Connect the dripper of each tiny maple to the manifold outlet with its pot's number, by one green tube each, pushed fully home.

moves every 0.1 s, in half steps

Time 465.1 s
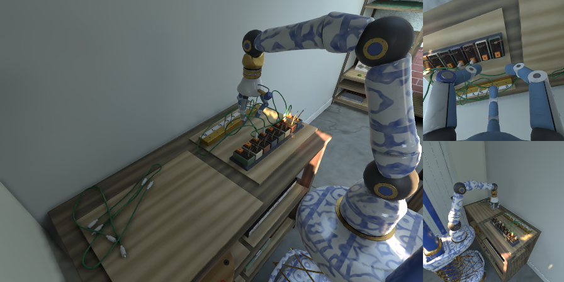C539 R529610428499600500400499500048t500467647i528516647m472517647e585533371

B499551500
B500549500
B500546500
B500543500
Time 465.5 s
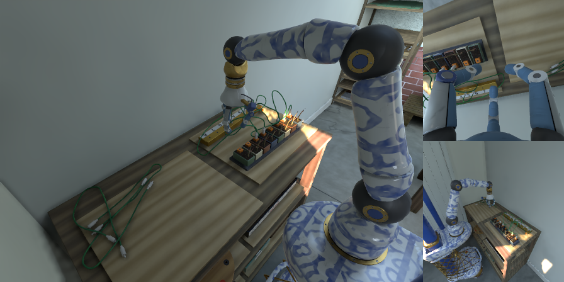C539 R516610415499600500400499500048t500467647i528516647m472517647e571533355

B499539500
B499535500
B500531500
B500527500
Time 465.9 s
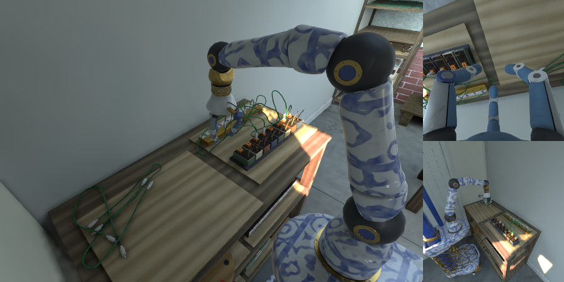C539 R504610402499600500400499500048t500467647i528516647m472517647e561533344

B500521500
B500516500
B500510500
B500505500
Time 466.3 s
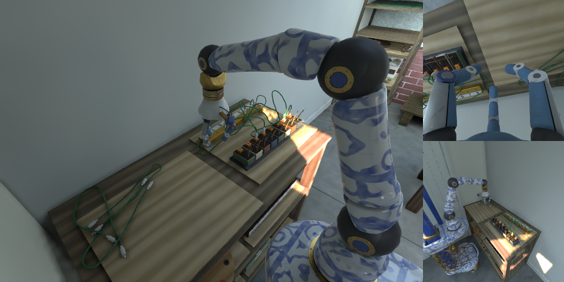C539 R500610397499600500400499500048t500467647i528516647m472517647e556533339

hold
hold
hold
R482500498500490500500
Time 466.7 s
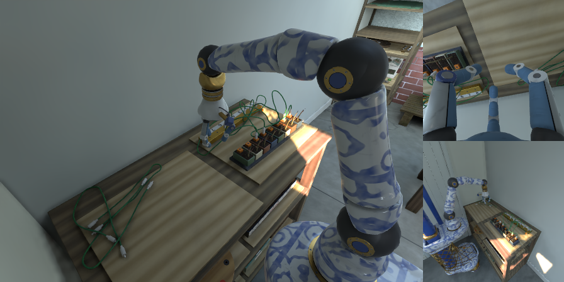C539 R499610397499600500400499500048t500467647i528516647m472517647e555533339

R462500497498476500500
R435500495498462500500
R417500493496450502500
R405502490496442502500
